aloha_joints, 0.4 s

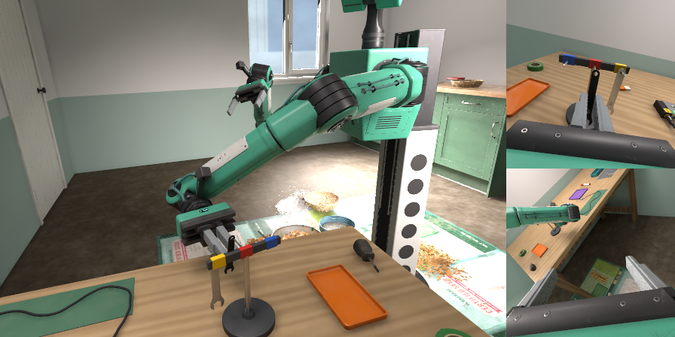R joints 48 23 -36 129 -124 80 31, 511 5 271, 42 75 -50, 75 -60 -27, 110. L joints 90 39 -131 60 54 -113 -47, 616 616 103, -38 91 -15, 92 39 0, 11. Torso joints 585. Camera 629 1113 430, -12 -94 -33, -99 14 -3
[1.571, 0.673, -2.286, 1.043, 0.941, -1.980, -0.812, 0.10, 0.837, 0.394, -0.634, 2.245, -2.163, 1.390, 0.538, 1.00, 0.585]

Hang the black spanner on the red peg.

[1.557, 0.648, -2.334, 1.008, 0.931, -2.002, -0.806, 0.00, 0.841, 0.393, -0.633, 2.245, -2.161, 1.393, 0.540, 1.00, 0.583]
